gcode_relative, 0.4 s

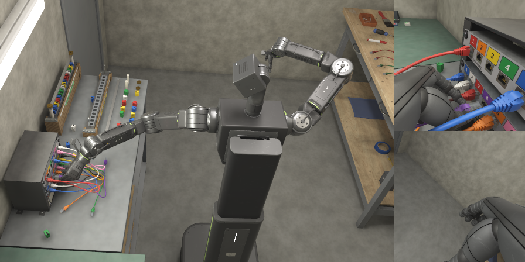R 545 -159 354, 0 0 -100, 100 0 0, 81, tips 13 -10 103, 18 89 104, 3 90 105, -11 90 102, -24 88 86. L -21 793 108, 6 70 -71, 100 -7 2, 3, tips 12 -27 104, 13 -49 106, 5 -38 52, -9 -36 47, -18 -35 43. Base. Camera -1159 343 1588, 70 -7 -71, -2 -100 8

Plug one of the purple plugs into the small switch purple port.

T2 G91 G1 X1.0 Y2.9 Z-0.8 A-0.4 B-0.3 C0.0 S0.0
T2 M100 (thumb) -1.1 -0.3 -0.6
